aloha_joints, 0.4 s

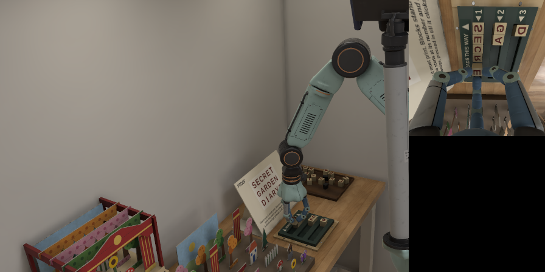R joints -46 31 120 -18 25 -118, 281 303 62, 3 -2 -100, -100 -1 -3, 15, tips 0 -18 147, 16 10 147, -8 5 144. Torso joints 287. Base. Camera -822 1017 943, 86 -33 -39, -40 -91 -10
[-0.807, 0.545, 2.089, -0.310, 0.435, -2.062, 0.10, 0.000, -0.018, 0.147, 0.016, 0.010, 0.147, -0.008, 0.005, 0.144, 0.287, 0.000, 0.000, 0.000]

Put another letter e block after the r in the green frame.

[-0.802, 0.564, 2.098, -0.302, 0.394, -2.063, 0.00, 0.000, -0.014, 0.145, 0.013, 0.005, 0.145, -0.008, 0.005, 0.145, 0.287, 0.000, 0.000, 0.000]
